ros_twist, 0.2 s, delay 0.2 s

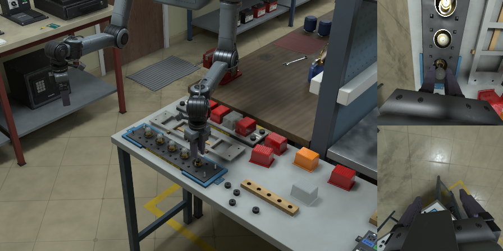R 540 -246 208, 0 0 -100, -63 -78 0, 94. L 439 334 82, -1 0 -100, -95 30 1, 25. Base. Camera 1625 1054 1154, -70 -45 -56, -53 85 -1

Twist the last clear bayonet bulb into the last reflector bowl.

right_twist: {linear: {x: 0.000, y: 0.000, z: 0.000}, angular: {x: 0.00, y: 0.00, z: 0.00}}
right_gripper: {position: 0.094}
left_twist: {linear: {x: -0.005, y: 0.001, z: -0.025}, angular: {x: 0.00, y: 0.00, z: 0.00}}
left_gripper: {position: 0.024}
cmd_vel: {linear: {x: 0.000, y: 0.000}, angular: {z: 0.00}}
